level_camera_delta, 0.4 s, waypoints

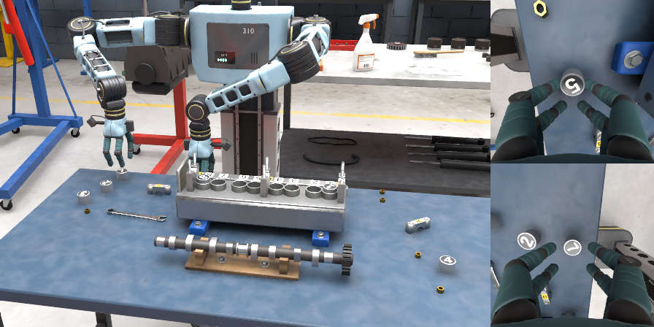R -388 645 1474, 0 100 0, 19 0 98, 44, tips 19 -30 131, 19 30 131, -19 30 131, -19 -30 131. L -134 686 1411, 0 100 1, -18 1 -98, 30, tips 19 23 131, 19 -23 131, -19 -16 129, -19 16 129. Base. Camera 1516, 0 41 91, 100 1 0

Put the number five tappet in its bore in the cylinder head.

R500500500500501500500t500500500i500500500m500499500r500500499 L500476500500500500485t500487496i500520493m500512495r500488495 B500500500
